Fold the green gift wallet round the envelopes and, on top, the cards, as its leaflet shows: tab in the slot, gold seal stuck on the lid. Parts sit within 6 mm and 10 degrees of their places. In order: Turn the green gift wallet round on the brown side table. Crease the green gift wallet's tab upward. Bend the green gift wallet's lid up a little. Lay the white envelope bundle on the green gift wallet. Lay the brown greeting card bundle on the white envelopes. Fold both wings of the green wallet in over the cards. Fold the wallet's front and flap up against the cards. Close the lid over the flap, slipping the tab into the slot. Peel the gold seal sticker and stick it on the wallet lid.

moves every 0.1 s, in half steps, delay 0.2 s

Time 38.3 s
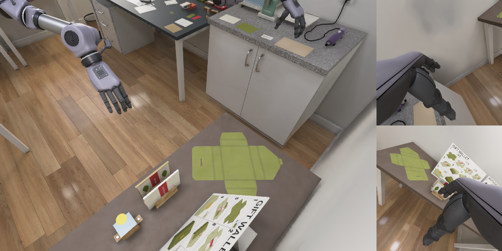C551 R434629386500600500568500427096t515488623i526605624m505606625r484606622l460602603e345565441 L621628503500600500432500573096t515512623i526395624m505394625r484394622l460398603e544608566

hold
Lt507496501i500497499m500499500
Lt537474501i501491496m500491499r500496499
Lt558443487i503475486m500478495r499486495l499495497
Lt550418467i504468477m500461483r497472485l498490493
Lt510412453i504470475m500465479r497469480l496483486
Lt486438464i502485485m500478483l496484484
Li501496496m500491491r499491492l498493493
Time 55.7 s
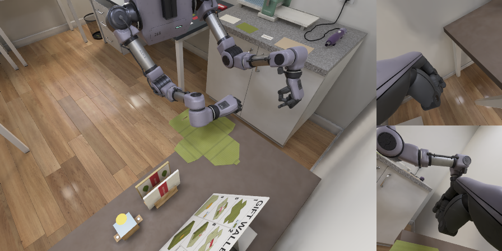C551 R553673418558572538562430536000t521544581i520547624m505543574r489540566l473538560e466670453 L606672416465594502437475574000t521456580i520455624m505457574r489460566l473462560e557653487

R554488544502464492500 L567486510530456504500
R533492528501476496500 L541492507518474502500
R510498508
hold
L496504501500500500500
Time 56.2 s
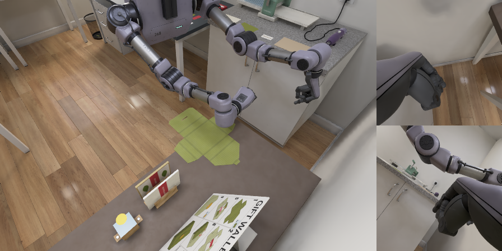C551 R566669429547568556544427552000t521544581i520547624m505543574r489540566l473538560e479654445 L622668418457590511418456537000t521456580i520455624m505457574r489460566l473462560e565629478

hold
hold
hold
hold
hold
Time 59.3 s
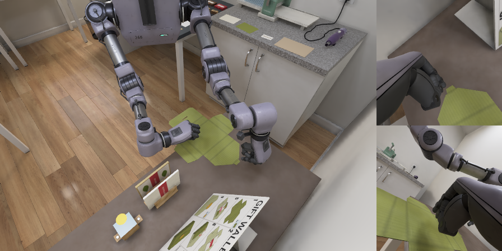C551 R505679384566568531562427528000t521544581i520547624m505543574r489540566l473538560e433654434 L551678351466590528442456568000t521456580i520455624m505457574r489460566l473462560e525632429

R500532498 L500530500
R500526498 L500526500
R500524500 L498522502
L498514502
R500506500 L500506500
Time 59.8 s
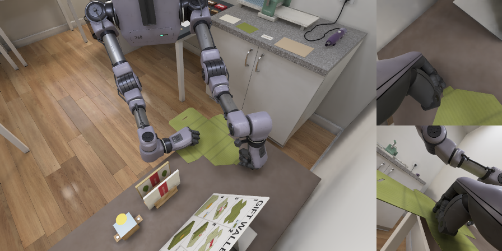C551 R506688384567568531562427528000t521544581i520547624m505543574r489540566l473538560e431651430 L551688351466590528442456568000t521456580i520455624m505457574r489460566l473462560e525635431

hold
Ri500499500 Li500498501
Li500495502
Ri500498499 L497502503i500497501
Rt500500499 L494502507i500495502
Ri500497499 L492502510i500495502
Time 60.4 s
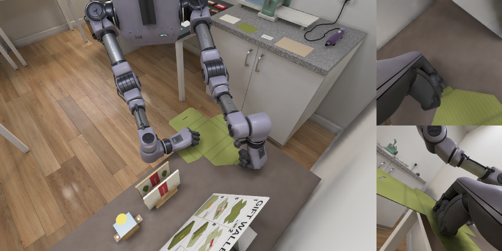C551 R506689383566568530562427528000t521544580i521549625m505543574r489540566l473538560e431649429 L551689351466590528442456568000t521456580i520456623m505457574r489460566l473462560e525635431

L490502510i500494502
Ri500494498 L490504510500502500500
Ri500497499 L490506510
Ri500497499 Li500495502
Ri500497499
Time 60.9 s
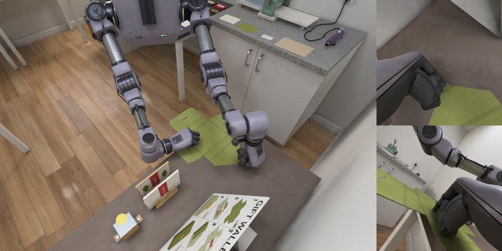C551 R506689383566568530562427528000t521544580i520548625m505543574r489540566l473538560e431649429 L550688352466590527442457569000t521456580i520453624m505457574r489460566l473462560e524640433

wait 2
Ri500496499 L495506505i500498501
L493504505
L493502505
Rt500499500 L495500505
Ri500496498 L495498505
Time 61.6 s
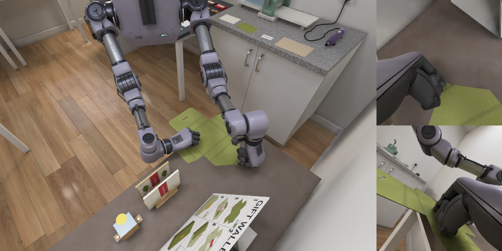C551 R506689383566568530562427528000t521544580i520548625m505543574r489540566l473538560e431649429 L550688353466590528442457569000t521456580i521452625m505457574r489460566l473462560e524641433

Ri500495498 L495496505i500501500
Ri500496499 L495496503
Ri500498499 L495496503
Ri500495498 L493496505
Rt501500500i500496499 L493496505
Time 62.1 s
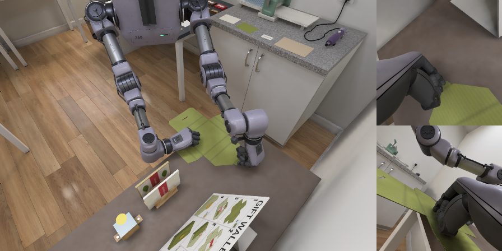C551 R506689383566568530562427529000t521544580i520548625m505543574r489540566l473538560e431649429 L549687353466590528442457569000t521456580i521448626m505457574r489460566l473462560e524642433

L492498507
L492500507i500506498
Rt500501500 L490502510i499507498
L487504512i499508497
L485508513i499509497
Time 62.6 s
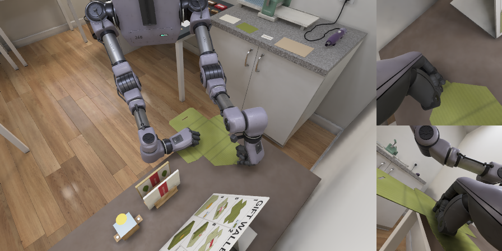C551 R506689383566568530562427529000t522544580i520547625m505543574r489540566l473538560e431649429 L549685354466590527442457569000t521456580i521446627m505457574r489460566l473462560e523643434

L484514515i499510497
L484520515i499506498
L492514509i500504498
Ri500495498 L499506504
L500502502i500502499
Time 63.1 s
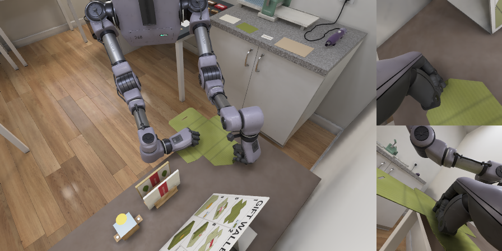C551 R505689384567568530562427528000t521545580i520548625m505543574r489540566l473538560e431649429 L546687356466590528442457569000t521456580i520455624m505457574r489460566l473462560e522647436

Rt499499500 L498490498i500498501
Ri500495498 L498478489i500497502
Ri500494498 L497482477i500496502
L495496468i500497501
Ri500495498 L494506470i500498501
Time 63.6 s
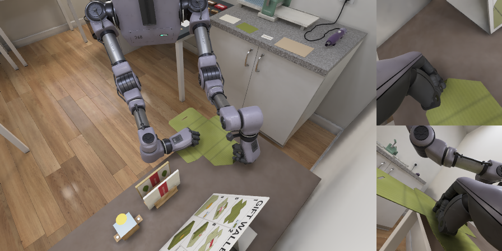C551 R506689383567568530562427528000t521544580i520547625m505543574r489540566l473538560e431649429 L545685356466590528442457569000t521456580i520457623m505457574r489460566l473462560e522646435

L496512479
L498520489
Ri500497499 L498520498
L500514502
Rt501501500
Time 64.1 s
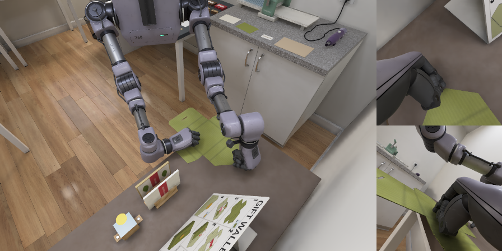C551 R506689383567568530562427528000t520544580i520546624m505543574r489540566l473538560e431649429 L545687349466590528442456569000t521456580i520454624m505457574r489460566l473462560e521637430

Li500498501
hold
Li500497501
L492504507
L487504512
Ri500497499 L484504515i500498501
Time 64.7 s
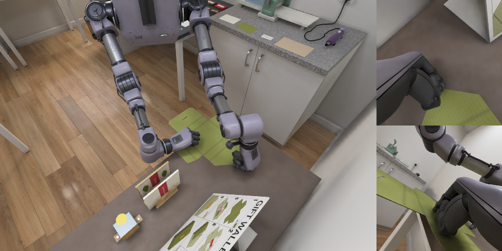C551 R506689383567568530562427528000t521544580i520547624m505543574r489540566l473538560e431649429 L545688349466590528442457569000t521456580i520455624m505457574r489460566l473462560e521637431

L486502515
L492504510
L492504507502502500500i500497501
L497500505
L497496505
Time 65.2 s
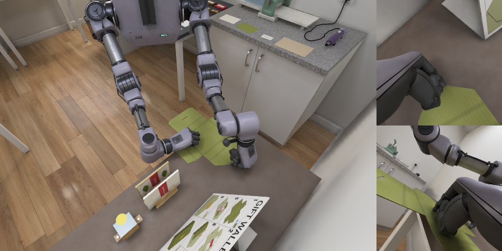C551 R506689383567568530562427528000t521544580i520547625m505543574r489540566l473538560e431649429 L542688352466590527442457569000t521456580i520453624m505457574r489460566l473462560e520642433

L499494504
Rt499499500 L500490502
L500486502498500498500i500501500
L497484503495498495500i500502499
L494484507490498492500
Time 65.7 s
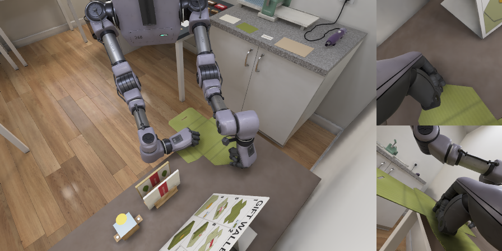C551 R506689383567568530562427528000t521544580i520547625m505543574r489540566l473538560e431649429 L542686352466590528443457569000t521456580i521450626m505457574r489460566l473462560e519643433

L492482509486498489500
L492482510486500487500i500503499
L492480510486500487500i500501500
Rt501500500 L492480510486498487500
L489484512486498487500
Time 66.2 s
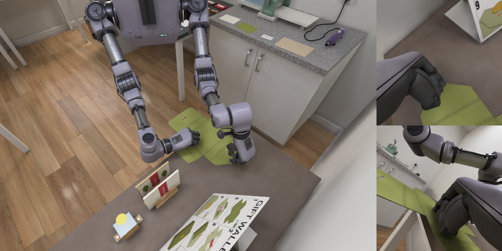C551 R506689384567568530562427528000t520544580i520547625m505543574r489540566l473538560e431649429 L541682353474594519439468572000t521456580i520452624m505457574r489460566l473462560e516650437

L489484512486498489500
L489484512486500489500
L489486514486500487500
L487488514486498487500
Rt500501500 L486488515486498487500
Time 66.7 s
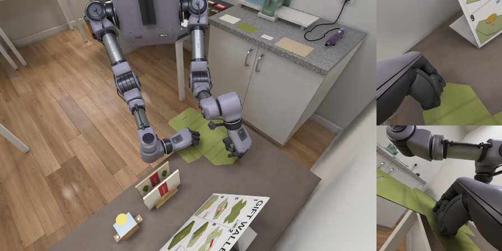C551 R506689383566568530562427529000t521544580i520547625m505543574r489540566l473538560e431649429 L538677356486599505435487575000t521456580i520453625m505457574r489460566l473462560e508660444

L488488516486498487500
Ri500496498 L486490515485500486500
R500506502 L487490514488500489500
R506506491495506495500 L495488505497500497500
R511504480488514489500i500497499 L506484493505500505500
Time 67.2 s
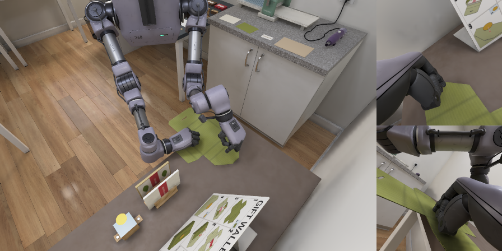C551 R506689383566568530562427528000t521545580i520547625m505543574r489540566l473538560e431649429 L535674359498600491434505575000t521456580i520453625m505457574r489460566l473462560e500666451

R516504473484518488500i500498500 L511482488509500508500
R515506477486516489500t500499500 L510482492510500508500
R509504488492510490500i500494498 L510482494509502506500
R503500497 L509478496507502506500
R497490503t499499501 L508476502
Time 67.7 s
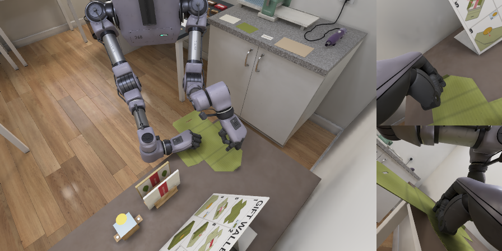C551 R509688377574566515560426529000t522545580i520547625m505543574r489540566l473538560e431651431 L536669358494600497433498575000t521456580i520453625m505457574r489460566l473462560e504661445

R491480504 L505470505
R485468505i500501500 L505468507498500500500
R483464504i500503501 L504468509497498497500
R489476504500500500500 L503480507
hold
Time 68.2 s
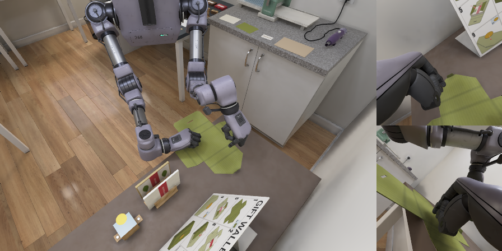C551 R507684378575564514559425529000t521544580i520543623m505543574r489540566l473538560e431655434 L538663359492600498434496575000t521456580i520453625m505457574r489460566l473462560e506659443

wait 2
Ri500501500 L500500500
hold
R500500498i500500501
Ri500498500
R502498498i500499500
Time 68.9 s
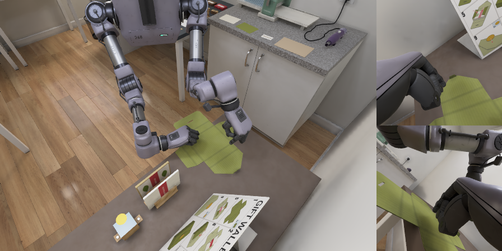C551 R506681378575564514559425529000t521544581i520547624m505543574r489540566l473538560e430657436 L538660360493600497433497575000t521456580i520453625m505457574r489460566l473462560e506658442

Ri500501500
R500500500i500501500
hold
R493502492502504502500 L510512494505492507500
R486504481507510506500 L528534486512478519500
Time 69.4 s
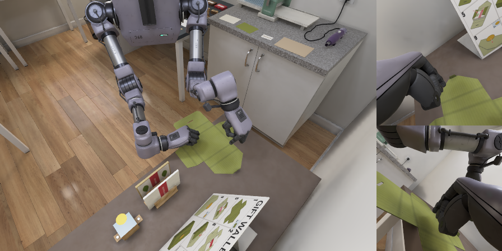C551 R506681378575564514559425529000t521543581i520545624m505543574r489540566l473538560e430657435 L538660360493600497433497575000t521456580i520453625m505457574r489460566l473462560e506658442

R480506471510514508500 L543550481516468528500
R480508469510516508500 L548554478518464530500
R480510471508514510500 L547556480520464531500
R480512471508514510500 L547556482520464531500
R485510476507512508500 L543554481518466529500
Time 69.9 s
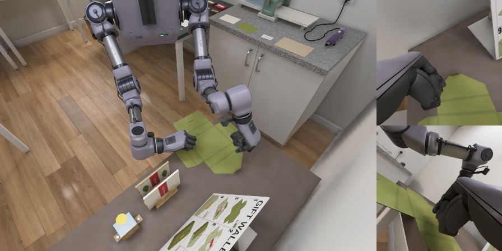C551 R501683371572569511567427516000t521543581i520545624m505543574r489540566l473538560e428658435 L547672355470595507420471552000t521456580i520453625m505457574r489460566l473462560e518650437

R492512488 L536552483513470523500
R497514497502502500500i500502501 L526546491511478517500
R498516500502502500500 L513536499
R498516498 L502530498502496502500
R498516500 L498530500
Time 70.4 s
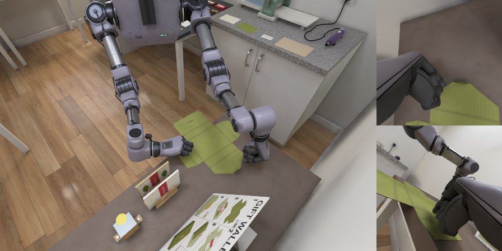C551 R499686368570570510570429510000t521543581i520545624m505543574r489540566l473538560e426658434 L555683352450586509418450529000t521456580i520453625m505457574r489460566l473462560e526636431

R498514500 L498522500
hold
hold
Li500498501
hold
L496504501i500497501
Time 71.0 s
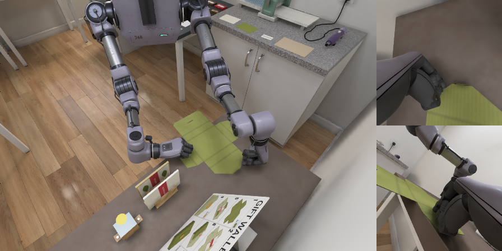C551 R499689368570571509570429509000t521544581i520548625m505543574r489540566l473538560e426657433 L555688352450586509418450529000t521456580i520455624m505457574r489460566l473462560e527636431

L489504504
L485502505
Ri500498499 L482502506i500496501
L487504505
Li500496501
Ri500499500 L493506505i500495502
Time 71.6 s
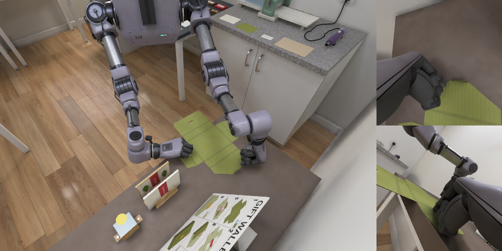C551 R499689367570570509570429509000t521544581i520547624m505543574r489540566l473538560e426657433 L552688352450586508418450528000t521456580i520453624m505457574r489460566l473462560e525639432

Ri500501500
Ri500499500 Li500496501
Ri500498499 L493506503i500498501
L493502503
L493498503
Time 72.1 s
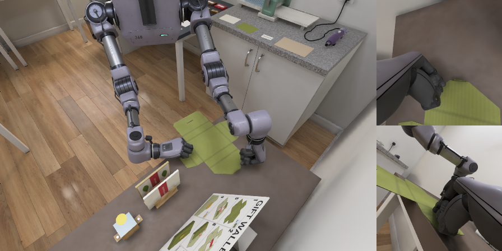C551 R499689367570571509570429509000t521544581i520547625m505543574r489540566l473538560e426657433 L552688353450586508418450528000t521456580i520452625m505457574r489460566l473462560e525639432

Ri500497499 L493496503
Ri500497499 L495494503
L497494503500500500500i500503499
L498494502i500505498
Ri500497499 Li500506498
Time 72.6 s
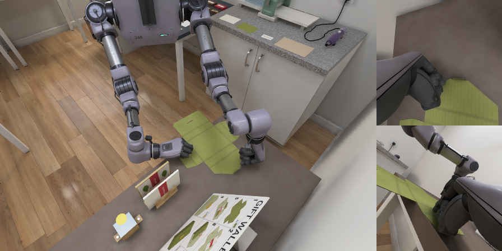C551 R499689367570571509570429509000t521544581i520547625m505543574r489540566l473538560e426657433 L551686353450586508418450528000t521456580i521447626m505457574r489460566l473462560e525640432

Li499507498
hold
Li499507498
L495498503497500497500
L492490507488500491500i499507498
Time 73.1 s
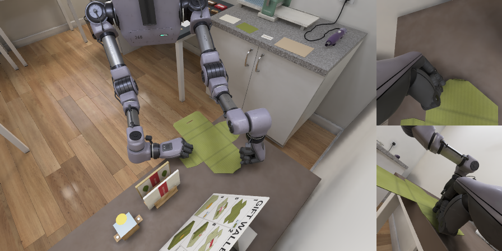C551 R499689367570571509570429509000t521544581i520546624m505543574r489540566l473538560e426657433 L552686353450586508418450528000t521456580i521449626m505457574r489460566l473462560e525640433

Ri500499500 L490486510482500488500
L487486514480500488500
L487486514481500486500i499507497
L487488514481502486500i499507498
Ri500501500 L485488513480502488500
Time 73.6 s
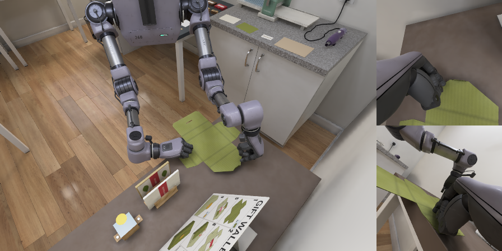C551 R499688367570571509570429509000t521544581i520545624m505543574r489540566l473538560e426657433 L551682354459591496414462534000t521456580i521450626m505457574r489460566l473462560e522650438

L484488515480500488500
L484490515481500486500i499508497
L484492517481502486500
Ri500502501 L484492517480502488500
L484494517480500488500
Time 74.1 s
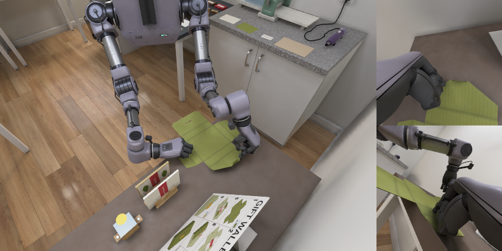C551 R499688367570571509570429509000t520543581i520545624m505543574r489540566l473538560e426657433 L549678357473594478410483539000t521456580i520452625m505457574r489460566l473462560e516664448

L482496519481500486500
Ri500503501 L482496519483500486500
Ri500503501 L488494510
Ri500503501 L498486498505502505500
Ri500503501 L509476488514502511500
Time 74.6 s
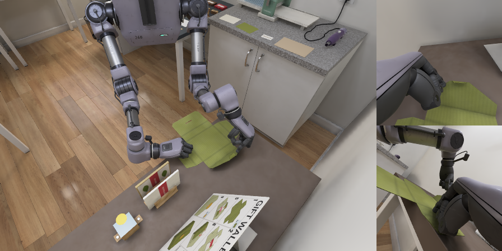C551 R499688367570571509570429509000t521544581i520546624m505543574r489540566l473538560e426657433 L546675360483591463408500540000t521456580i520453624m505457574r489460566l473462560e510671456

L514466485516500512500i500501499
L512458490512500509500i500499500
L509448496
L506454499i500498501
L502474500502500500500
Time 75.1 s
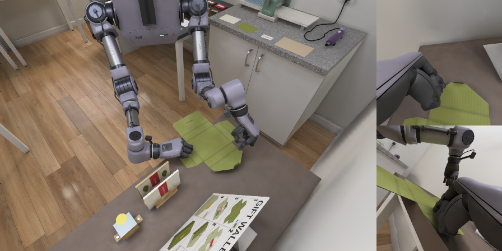C551 R499689367570571509570429509000t521544581i520548625m505543574r489540566l473538560e426657433 L548667358476593472409488540000t521456580i520456623m505457574r489460566l473462560e514664448

hold
Li500498501
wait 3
L502502500
Ri500501500
Ri500500499
L502500502
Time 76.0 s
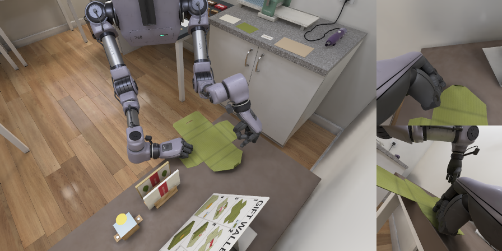C551 R499689367570571509570429509000t521544581i520548625m505543574r489540566l473538560e426657433 L549663358476593473409488540000t521456580i520454624m505457574r489460566l473462560e515661445

hold
R502504502500498500500
R505504503492494500500
R510504502482490500500
R514504503477490501500
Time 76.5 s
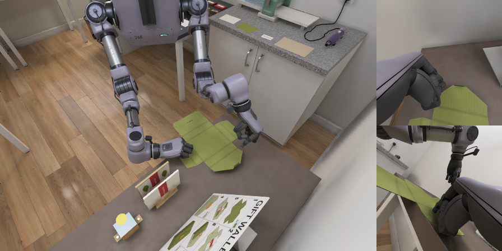C551 R499689367570571509570429511000t521544581i520546624m505543574r489540566l473538560e426657433 L549663358476593473409488540000t521456580i520454624m505457574r489460566l473462560e515661445

R514502503477490501500 L500500500
R514502503478488499500
R514502503480488500500
R510498502487492501500
R505494503i500503501
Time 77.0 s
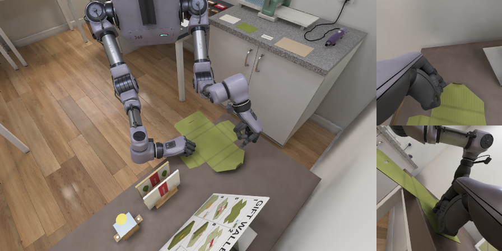C551 R502688367570572502568433531000t521544581i520546624m505543574r489540566l473538560e428653430 L549663358476593473409488540000t521456580i520454624m505457574r489460566l473462560e515661445

R497484503
R491474502
R485464503i500502501
R485462503
R489476502i500501500
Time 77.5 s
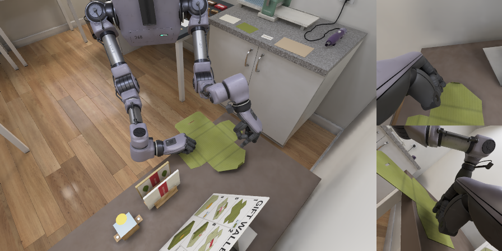C551 R501684368569572501568435535000t521544581i520546624m505543574r489540566l473538560e429653431 L549663358476593473409488540000t521456580i520454624m505457574r489460566l473462560e515661445

R496490501
hold
Ri500499500
Ri500498500
Ri500499500 Lt500499505i501492502m500500504
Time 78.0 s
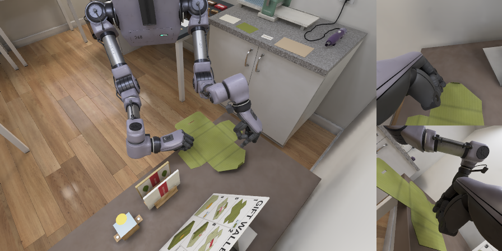C551 R499680368569572501568435535000t521544581i520547624m505543574r489540566l473538560e428655433 L549663358476593473409488540000t521456580i520454624m505457574r489460566l473462560e515661445

Ri500501500 Lt498508529i503471505m500497520
Lt495532543i504458504m500477542
Lt495550536i505451499m500445545
Lt496548515i503467497m500447529
Ri500502501 Lt499526501m500465508
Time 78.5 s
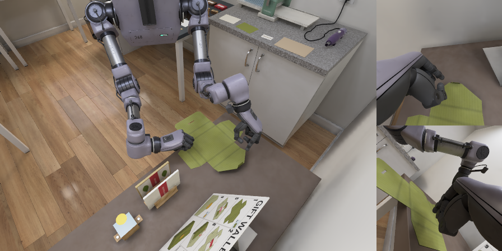C551 R499680368569572501567435535000t521544581i520545624m505543574r489540566l473538560e428655433 L549663358476593473409488540023t518472617i523422630m505446608r489460566l473462560e515661445

Lt499512497i501492497m500482499
Lm500491499
Li500497499
Li500500501
hold
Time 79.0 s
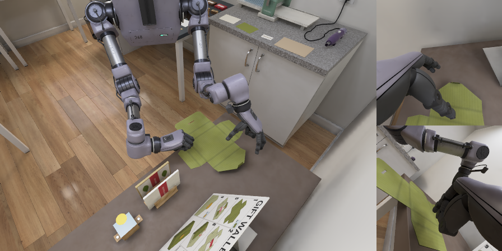C551 R499680368569572501567435535000t521544581i520547624m505543574r489540566l473538560e428655433 L549663358476593473409488540096t515511623i526395624m505394625r489460566l473462560e515661445

Li500499500
R493496503 Li500499499
R469474520
R444452539
R432444551
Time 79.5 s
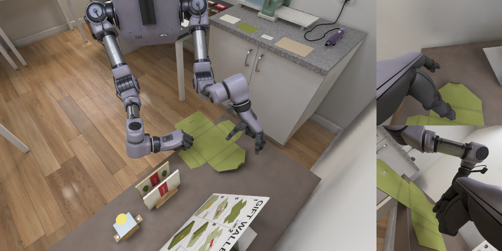C551 R497677369569572501567435535000t521544581i520547625m505543574r489540566l473538560e427658435 L549663358476593473409488540096t515512623i526397625m505394625r489460566l473462560e515661445

R437450546
R461468528
hold
hold
hold
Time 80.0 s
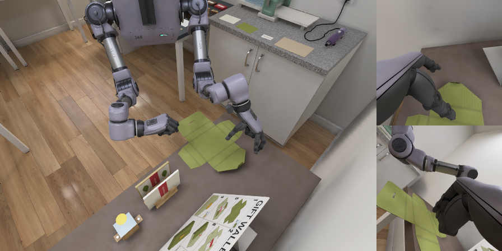C551 R485667378569572500568435535000t521544581i520547625m505543574r489540566l473538560e423668443 L549663358476593473409488540096t515512623i526399626m505394625r489460566l473462560e515661445

hold
hold
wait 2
R500494500 L500496500
R500482500e500482500 L500482500e500482500
R500466500e500464500 L500466500e500466502
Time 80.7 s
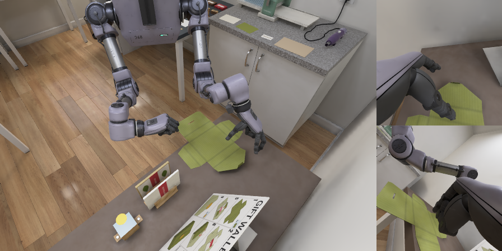C551 R485667378569572501567435535000t521544581i520547625m505543574r489540566l473538560e423668443 L549663358476593473409488540096t515512623i526399626m505394625r489460566l473462560e515661445

R500460498e498456500 L500458498e500458502
R500470500e498466500 L500470500e500468502
R500482500e500482500 L500482502e500482502
hold
R500500500 L500500500
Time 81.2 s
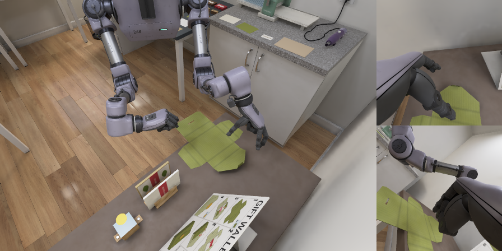C551 R485659378569572501567435535000t521544581i520547625m505543574r489540566l473538560e423659443 L549655358476593473409488540096t515512623i526399626m505394625r489460566l473462560e515653445

hold
hold
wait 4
B500499501
B497492507
B492478517
